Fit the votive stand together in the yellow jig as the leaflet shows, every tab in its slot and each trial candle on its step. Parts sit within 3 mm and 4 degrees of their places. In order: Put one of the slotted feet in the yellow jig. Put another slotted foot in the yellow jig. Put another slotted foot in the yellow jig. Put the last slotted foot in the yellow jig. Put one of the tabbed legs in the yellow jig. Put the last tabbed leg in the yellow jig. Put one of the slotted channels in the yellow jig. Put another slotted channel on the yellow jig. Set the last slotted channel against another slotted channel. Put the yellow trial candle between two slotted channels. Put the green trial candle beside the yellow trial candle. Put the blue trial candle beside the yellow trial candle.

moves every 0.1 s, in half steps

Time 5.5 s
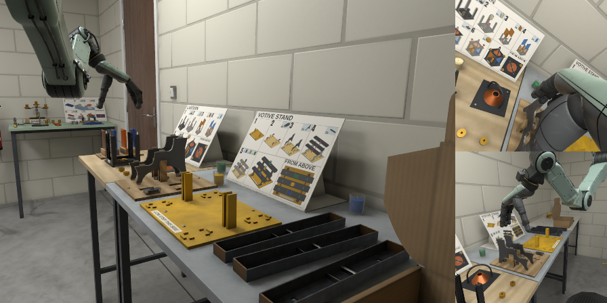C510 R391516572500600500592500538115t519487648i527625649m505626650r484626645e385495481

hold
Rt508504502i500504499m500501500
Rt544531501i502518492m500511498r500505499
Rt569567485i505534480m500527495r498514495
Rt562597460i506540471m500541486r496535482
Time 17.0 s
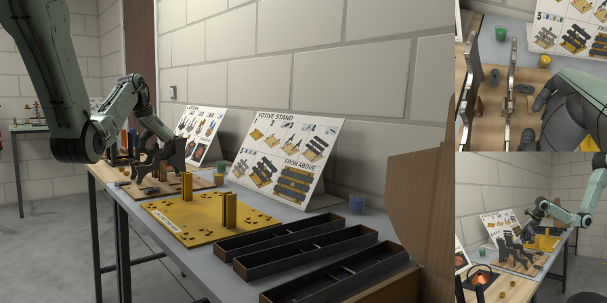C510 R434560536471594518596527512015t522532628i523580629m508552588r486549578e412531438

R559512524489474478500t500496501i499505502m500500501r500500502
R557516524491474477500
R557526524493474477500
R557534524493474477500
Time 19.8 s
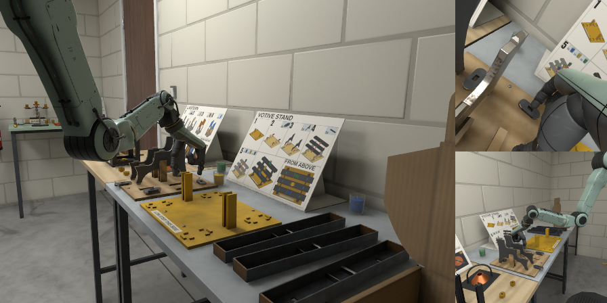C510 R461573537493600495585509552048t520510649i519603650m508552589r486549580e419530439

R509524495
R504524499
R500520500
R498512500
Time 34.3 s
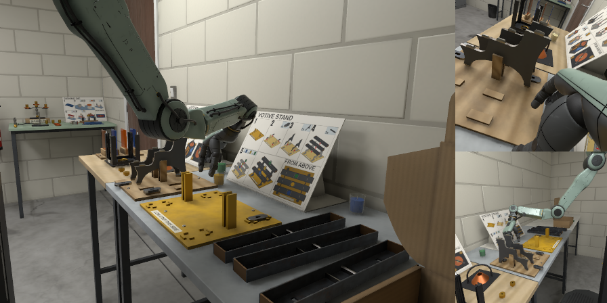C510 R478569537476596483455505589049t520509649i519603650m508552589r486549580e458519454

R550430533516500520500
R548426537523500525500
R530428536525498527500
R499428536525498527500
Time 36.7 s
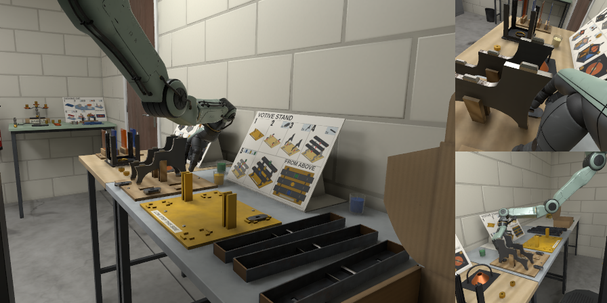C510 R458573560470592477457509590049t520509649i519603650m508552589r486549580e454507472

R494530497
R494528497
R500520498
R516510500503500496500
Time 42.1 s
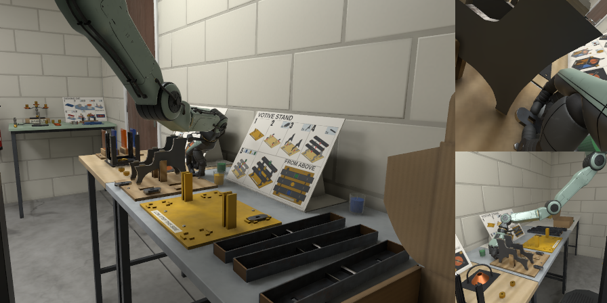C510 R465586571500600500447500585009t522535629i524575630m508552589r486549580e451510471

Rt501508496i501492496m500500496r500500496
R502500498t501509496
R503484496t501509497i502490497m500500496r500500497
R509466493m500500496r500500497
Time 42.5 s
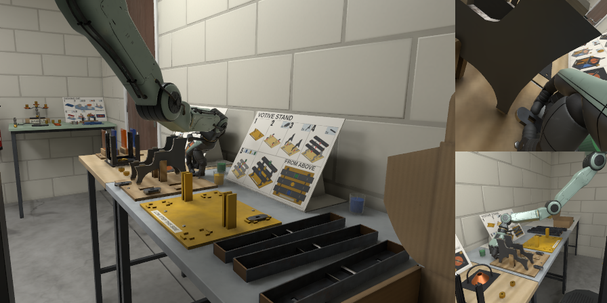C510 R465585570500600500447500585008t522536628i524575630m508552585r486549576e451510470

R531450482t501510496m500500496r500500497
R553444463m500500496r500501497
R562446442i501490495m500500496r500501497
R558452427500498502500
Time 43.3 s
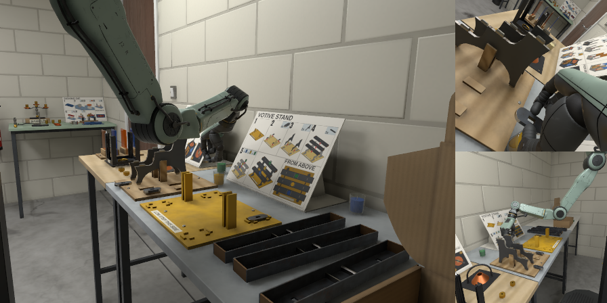C510 R482565542501600502446499584009t523536629i524574631m508553577r486550569e453523450

R512480395
R510492394
R507516398
R506542408
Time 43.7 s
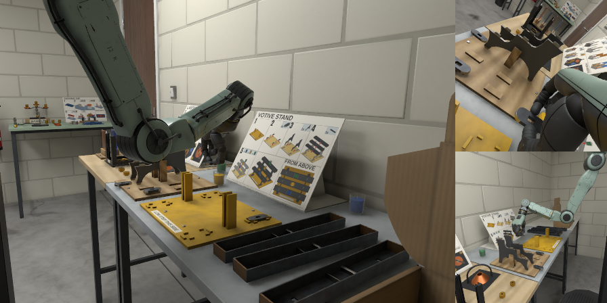C510 R485564519501600502447499584009t523536629i524574631m508554576r486551567e448531435

R505568432
R503584460
R503574480
R501550492
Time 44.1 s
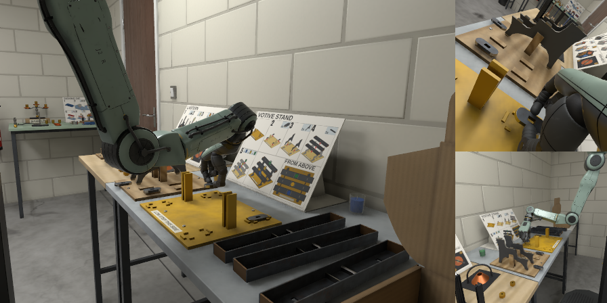C510 R485580509500600501446500584009t523536629i524574631m508554576r486551567e444534427

R500524498
hold
hold
hold
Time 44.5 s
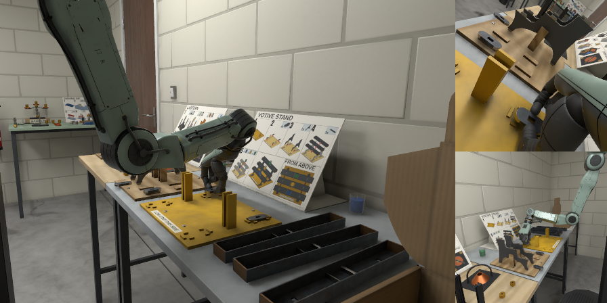C510 R485583508500600500446500584009t523536629i524574631m508554576r486551567e443534427

hold
R498502502
R497506504500498500500
R500510502
R500512502
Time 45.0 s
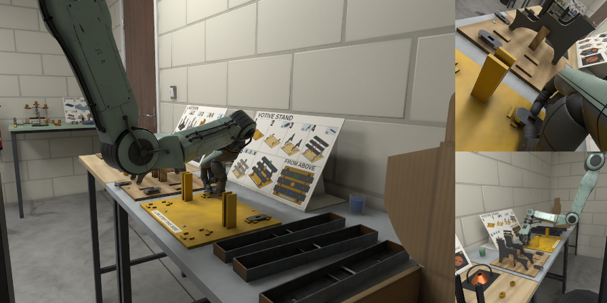C510 R485584509500600500446500584009t523536629i524574631m508554576r486551567e444534427

R500512500
R500510500
hold
hold
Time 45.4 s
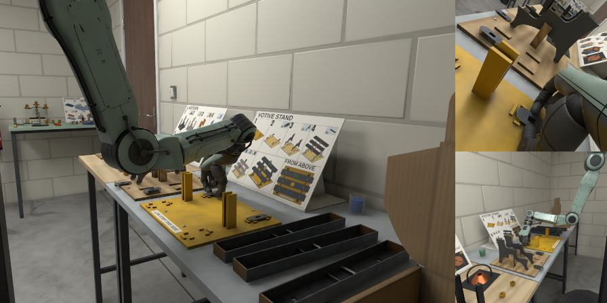C510 R485586509500600500445500584009t523536629i524574631m508554576r486551567e444534427

hold
Rt500507497i501492496
Rt500502499i500497499
R500498500t500499500i500501500
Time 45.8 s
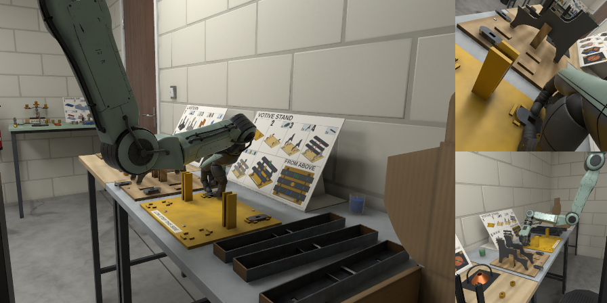C510 R485586509500600500446500584009t522536629i524575631m508554576r486551567e444534427

hold
R500496500t500499500i500501500
Rt500499500i500501500
R500498500t500496500i499503500
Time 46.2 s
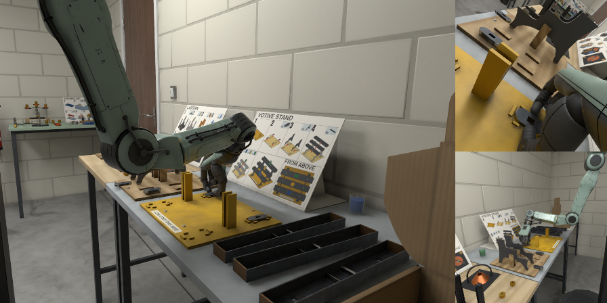C510 R485586509500600500446500584012t522534629i524576631m508554576r486551567e444534427

R500498500t500493500i499507500m500499504r500499504
R500496500i499508500m500500507r500497507
R500494500t500497500m500500507r500498509
R500482500m500500507r500499507
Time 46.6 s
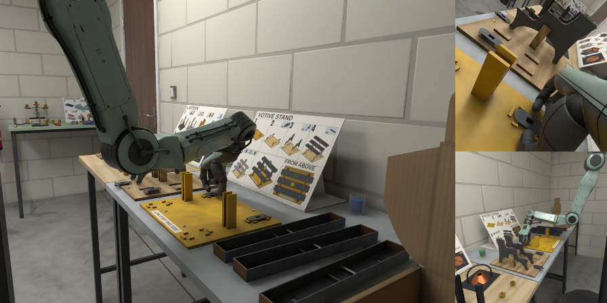C510 R485584509501600500446500584022t522528629i522584631m508554583r486549575e444534427

R496470503m500499506r500500505
R481468520500500498500m500499505r500500503
R465470538503502494500
R451476552505502493500m500500502r500500501
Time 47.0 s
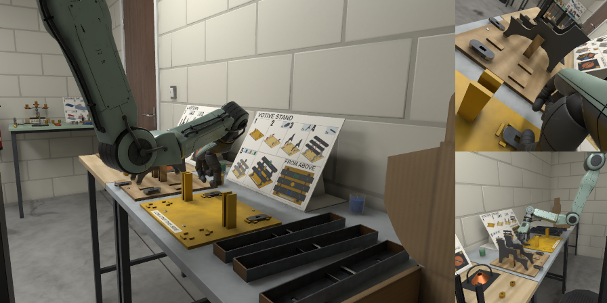C510 R480577515504600502446501584022t522528629i522585631m508553589r486549579e442534428

R442484561505502493500
R441488565505502493500
R446492561505502495500
R460502543504502497500
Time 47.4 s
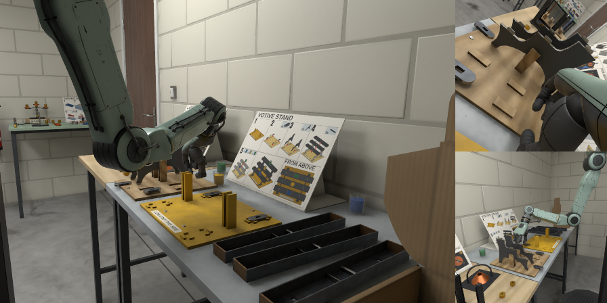C510 R468575529509600504447501585022t522528629i522585631m508553590r486549579e438534431

R475512525504500499500
R489510511
hold
hold
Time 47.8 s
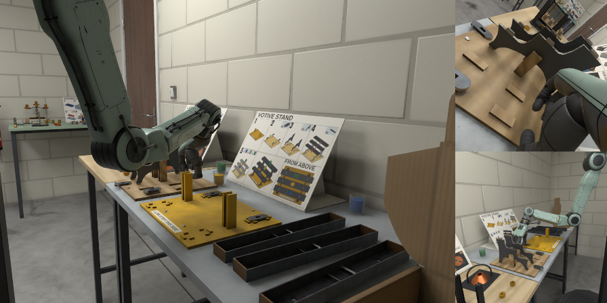C510 R465577531509599505447500585022t522528629i522585631m508553590r486549579e437534432

hold
hold
B497500500
B488500500
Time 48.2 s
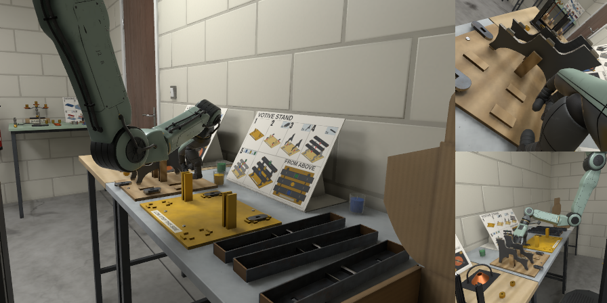C510 R465577531509599506447500585022t522528629i522585631m508553590r486549579e437534432

B475500500
B463500500
R492496497 B454500500
B449500500
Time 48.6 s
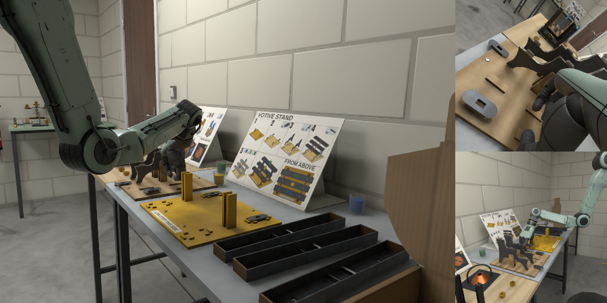C510 R448577524509599506447500585022t522528629i522585631m508553590r486549579e423534426

B448500500
B451500500
B458500500
B468500500
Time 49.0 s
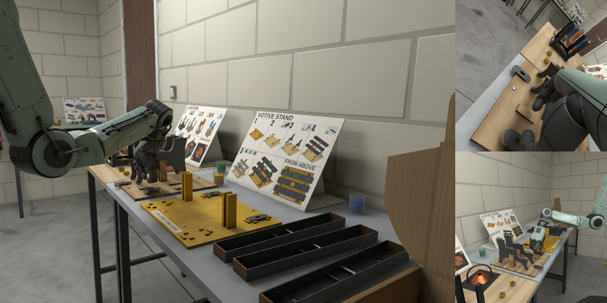C510 R429577516509599506447500585022t522528629i522585631m508553590r486549579e403534418

B479500500
hold
hold
R502500502 B500500500
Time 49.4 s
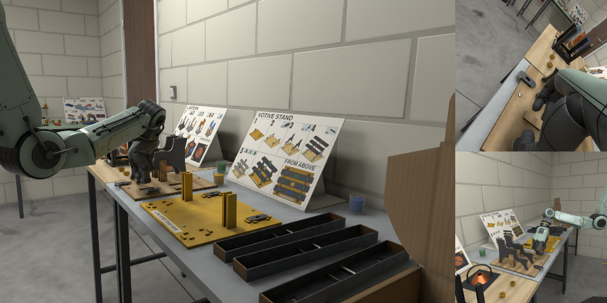C510 R426577515509599506447500585022t522528629i522585631m508553590r486549579e398534416

R489488507500500500500
R468476512502500498500
R444476527505502495500
R430484545505502495500
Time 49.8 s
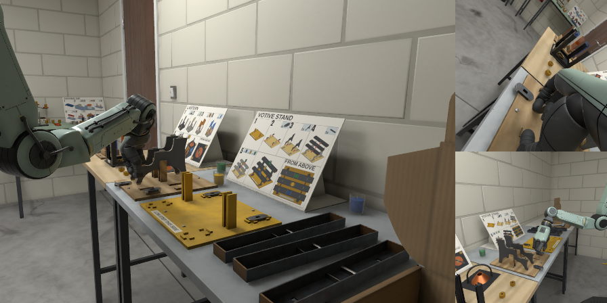C510 R417573519512599508448500586022t522528629i522585631m508553590r486549579e395534416

R437492568505502493500
R451500580505502493500
R467520566505502495500
R482540544503500494500
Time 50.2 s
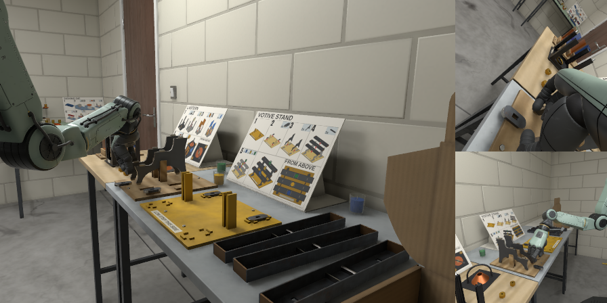C510 R408575535517598509449501586022t522528629i522585631m508553590r486549579e393532424

R493538521
R499524506
hold
R502504498502502500500
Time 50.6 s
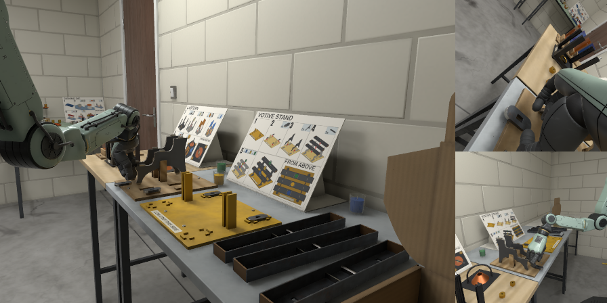C510 R407580536518598510449500586022t522528629i522585631m508553590r486549579e393532425

hold
hold
hold
R494510497
R487522494500498500500
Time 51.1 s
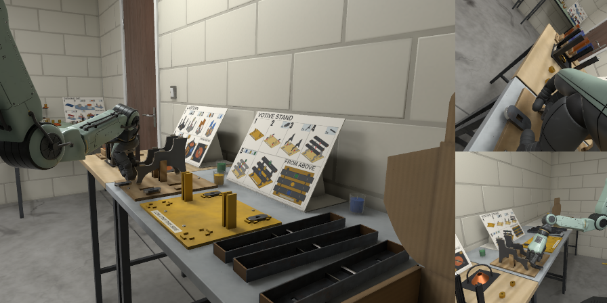C510 R407581536518598510450500586022t522528629i522585631m508553590r486549579e392532425

R489528492
R495526495
R496518497
hold
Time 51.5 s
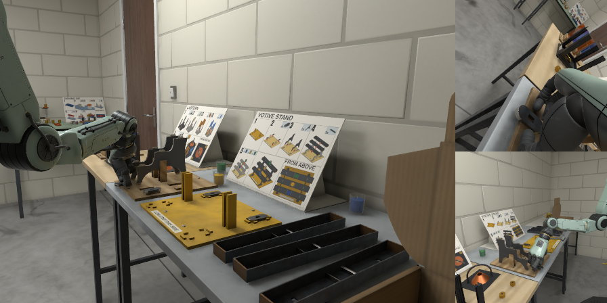C510 R405585536518598511449500586021t522528629i523584630m508553590r486549579e392532423

hold
Rt500502500i500499501
Rt500505500i501495501
hold
Rt500504500i501495500
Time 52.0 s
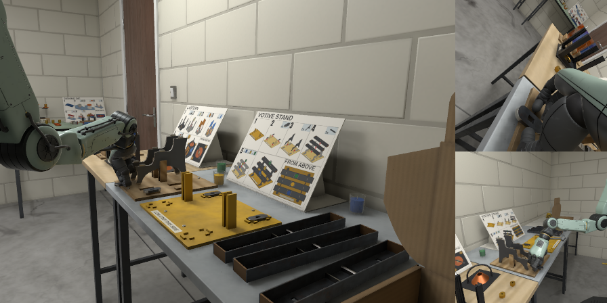C510 R405585536518598511449499586016t522531629i523581630m508553590r486549579e391533423

Ri500495500
Ri500495501
Rt500502500
Rt500503500i501496501
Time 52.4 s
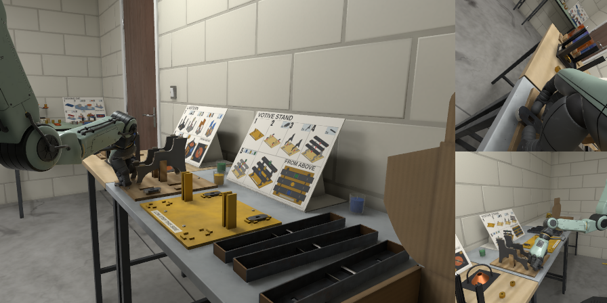C510 R405585536518598511449499586011t522534629i523576631m508553590r486549579e391533423

Rt500504500i500499500
Rt500501499i500498499
Rt500504497i500495497m500500497r500500498
Rt501507496i502491496m500499496r500500496
R500502498500500500500t501509496i502490496
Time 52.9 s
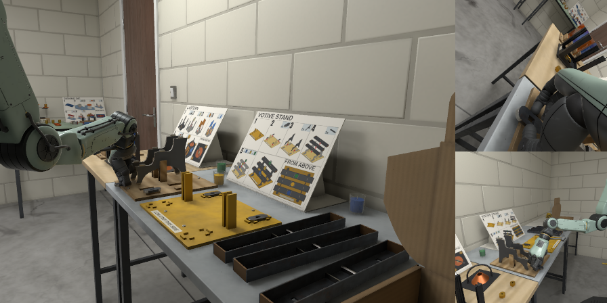C510 R405586536518598511449500586009t522536628i524575629m508553587r486549577e391533423

R500486498m500500496r500500497
R501466496m500500496r500500497
R503438492i501491497m500500496r500500497
R504422482t500505498i500494498m500500496r500501497
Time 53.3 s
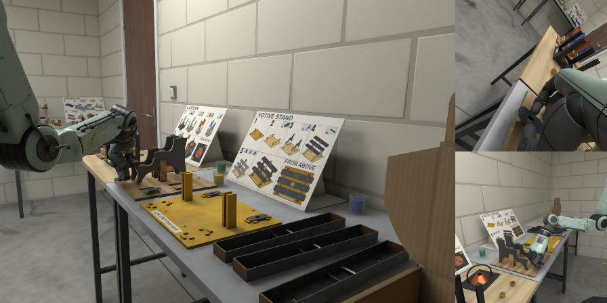C510 R405578535518598511449499586008t523536628i524575630m508552583r486549573e391533423

R511424459t500506497i501493497m500500496r500501497
R519440434t500507497i501492496m500500496r500501497
R523472416t501508497i502491496m500500497r500501497
R524502406t501509496i502490495m500501497r500501497
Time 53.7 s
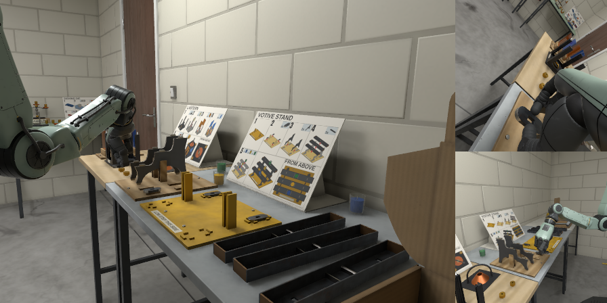C510 R409566521518598512449499586008t522536629i524575631m508552578r486550570e391535414

R525524404r500501498
R526534409t501511496i502489495m500502499r500501499
R530538411
R536536410
